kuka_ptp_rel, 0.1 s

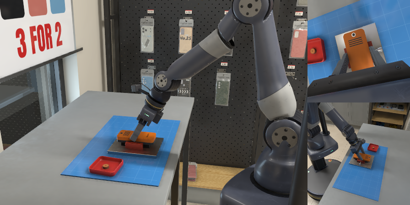R joints -22 25 104 15 23 155, 489 195 57, 40 27 -88, 56 -83 0, 57. Torso joints 431. Camera -278 862 518, 68 -66 -32, -70 -72 0

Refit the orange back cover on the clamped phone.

PTP_REL {A1 0.15, A2 -0.44, A3 0.22, A4 0.85, A5 -0.17, A6 -0.81}
GRIP(43.9)
